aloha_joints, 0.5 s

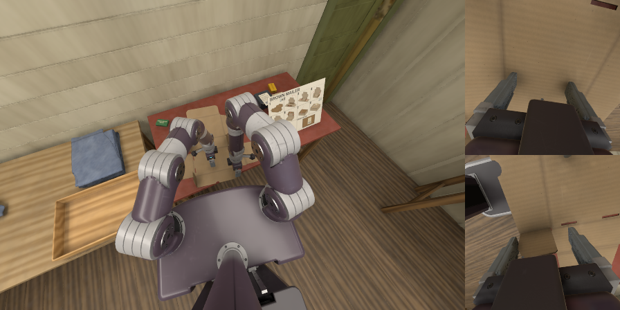R joints -14 45 46 91 -1 -2 -75, 343 -120 52, -1 0 -100, 100 -1 -1, 94. L joints -24 72 21 65 0 21 -66, 457 9 15, 0 0 -100, -100 1 0, 93. Torso joints 850. Base. Camera -1 -15 906, 45 -11 -89, -24 -97 0
[-0.426, 1.261, 0.372, 1.141, -0.005, 0.371, -1.145, 0.99, -0.238, 0.791, 0.802, 1.588, -0.020, -0.032, -1.303, 1.00, 0.850, 0.000, 0.000, 0.000]

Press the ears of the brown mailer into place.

[-0.425, 1.303, 0.364, 1.109, -0.007, 0.372, -1.137, 1.00, -0.221, 0.757, 0.741, 1.599, 0.028, 0.049, -1.368, 1.00, 0.849, 0.000, 0.000, 0.000]
